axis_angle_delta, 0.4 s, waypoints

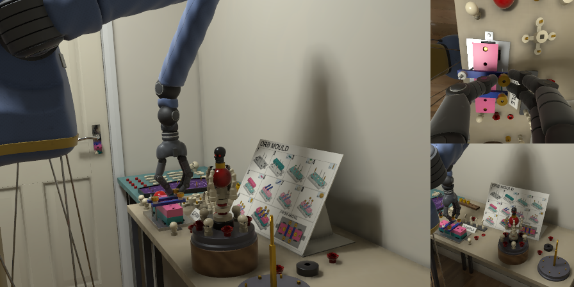R 509 109 104, 2 1 -100, 100 1 2, 19, tips 0 -21 177, 15 21 178, -15 20 178. Base. Camera 53 -1442 505, 37 92 -15, 92 -38 -5

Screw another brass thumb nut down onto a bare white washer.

position: 0.0 -0.2 -0.1; rotation: -0.08 0.14 0.99 1.6; gripper: 0.1; thumb: 0.0 0.4 -0.1; index: 0.0 -0.2 0.0; middle: 0.0 -0.3 -0.1
base: 0.0 0.0 0.0
